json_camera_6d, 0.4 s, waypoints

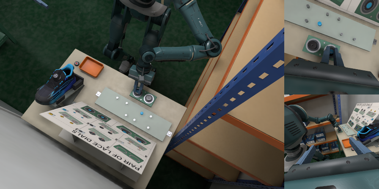R -398 -444 971, 81 59 3, -55 77 -31, 110. L -22 -19 1039, -21 74 64, -93 -36 12, 13. Base. Camera 1015, 1 -34 -94
{"right": {"position": [-0.398, -0.444, 0.971], "rotation": [0.208, -0.232, -0.950, -0.552, 0.774, -0.310], "gripper": 0.110}, "left": {"position": [-0.022, -0.019, 1.039], "rotation": [-0.315, 0.568, -0.760, -0.927, -0.357, 0.117], "gripper": 0.013}, "base": [0.000, 0.000, 0.000]}

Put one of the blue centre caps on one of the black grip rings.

{"right": {"position": [-0.398, -0.444, 0.971], "rotation": [0.208, -0.232, -0.950, -0.553, 0.774, -0.310], "gripper": 0.110}, "left": {"position": [-0.022, -0.021, 1.035], "rotation": [-0.316, 0.566, -0.761, -0.926, -0.358, 0.118], "gripper": 0.007}, "base": [0.000, 0.000, 0.000]}
